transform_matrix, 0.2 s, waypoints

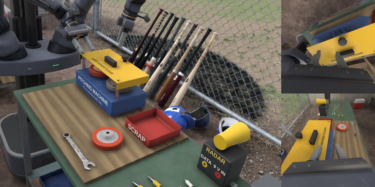R 465 105 239, 80 19 -58, 23 -97 0, 48. L 471 276 259, -7 -26 -96, 92 -40 4, 50. Base. Camera 1578 -410 736, -69 53 -50, 55 83 11
right matrix: 0.560 0.230 0.796 0.465 0.133 -0.973 0.187 0.105 0.818 0.002 -0.575 0.239; gripper: 0.048
left matrix: 0.394 0.916 -0.070 0.471 0.881 -0.399 -0.256 0.276 -0.263 0.039 -0.964 0.259; gripper: 0.050
base: 0.000 0.000 0.000

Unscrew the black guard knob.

right matrix: 0.560 0.232 0.796 0.466 0.135 -0.973 0.189 0.105 0.818 0.002 -0.576 0.239
left matrix: 0.876 0.482 -0.034 0.507 0.477 -0.874 -0.096 0.279 -0.076 0.068 -0.995 0.249
